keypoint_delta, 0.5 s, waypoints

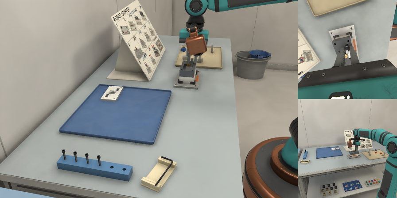R 173 409 1075, -1 100 1, 97 1 -23, 17. Camera 495, -1 48 87, 100 2 0

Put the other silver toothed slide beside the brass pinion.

R507464514499499501499499501
